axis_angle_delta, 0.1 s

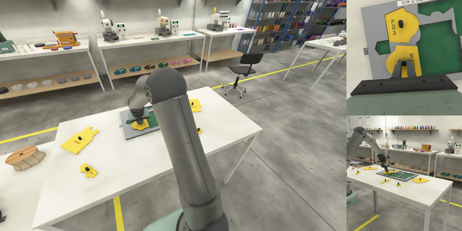R 642 57 41, 39 -3 -92, -8 -100 0, 13. Base. Camera 9 115 630, 68 -31 -66, -41 -91 0

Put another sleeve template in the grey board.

position: 0.0 0.0 -0.3; gripper: 0.0
